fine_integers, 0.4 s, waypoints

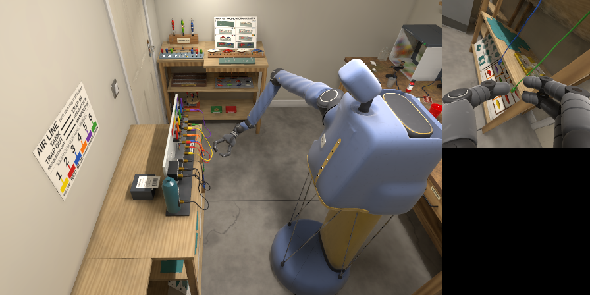R 663 -563 603, 64 69 -33, 74 -44 51, 20, tips 0 -22 158, 15 21 160, -15 21 160. Base. Camera 657 935 2076, -1 -73 -69, -100 1 0
66312,-56319,60313,-18832,-15782,-17252,2032,0,-2203,15849,1517,2106,15961,-1517,2052,15987,0,0,0

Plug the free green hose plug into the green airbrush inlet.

68333,-58044,52394,-21417,-9713,-19728,2057,0,-2201,15851,1517,2099,15963,-1517,2036,15978,-4,0,-4
